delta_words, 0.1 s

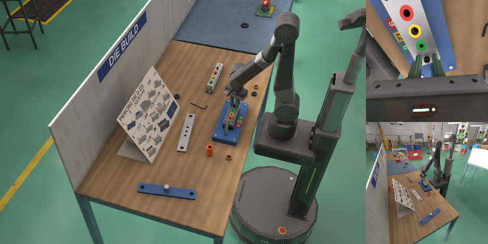R 253 1410 1486, -1 100 0, -81 -1 59, 22. Base. Camera 1493, -1 72 70, 100 2 0

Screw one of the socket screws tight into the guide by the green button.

R right 0 ccw 27 B500500500
